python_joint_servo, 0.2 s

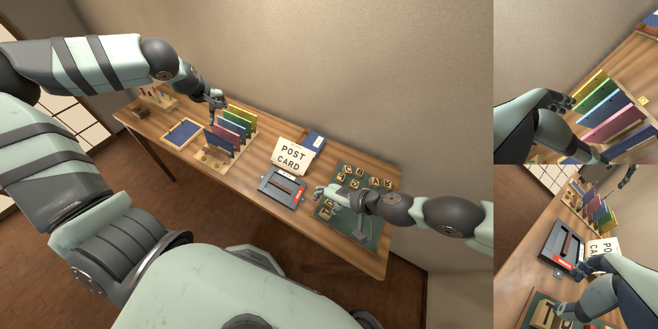R joints 134 53 34 137 23 5 -76, 377 -138 77, 0 1 -100, 53 85 1, 43, tips 12 11 105, 20 67 105, 6 67 106, -9 34 55. L joints 152 51 37 114 54 -1 -34, 507 290 206, 0 0 -100, -100 0 0, 81, tips 13 10 103, 18 -89 104, 3 -89 105, -11 -90 102. Torso joints 673. Base. Camera 118 26 592, 50 20 -84, 37 -93 0
right.servo_j([2.339, 0.930, 0.592, 2.389, 0.410, 0.088, -1.319])
right.gripper.move(0.043)
right.move_thumb(0.012, 0.011, 0.105)
right.move_index(0.020, 0.067, 0.105)
right.move_middle(0.006, 0.067, 0.106)
right.move_ring(-0.009, 0.034, 0.055)
left.servo_j([2.649, 0.894, 0.641, 1.993, 0.934, -0.021, -0.591])
left.gripper.move(0.081)
left.move_thumb(0.013, 0.010, 0.103)
left.move_index(0.018, -0.089, 0.104)
left.move_middle(0.003, -0.089, 0.105)
left.move_ring(-0.011, -0.090, 0.102)
torso.move(0.673)
base.move(0.000, 0.000, 0.000)

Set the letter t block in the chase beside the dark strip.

right.servo_j([2.365, 1.002, 0.533, 2.319, 0.415, -0.125, -1.604])
right.gripper.move(0.044)
right.move_index(0.020, 0.068, 0.106)
right.move_ring(-0.008, 0.033, 0.055)
left.servo_j([2.647, 0.893, 0.640, 1.991, 0.933, -0.021, -0.592])
